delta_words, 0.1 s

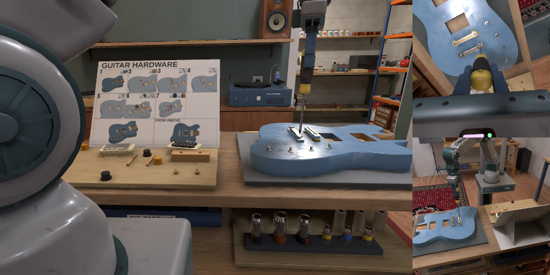R 242 16 605, 1 100 -1, -39 0 -92, 31. Camera 1134, -1 31 95, 100 2 0

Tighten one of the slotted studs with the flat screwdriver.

R left 2 down 1 near 2 cw 28 close 9
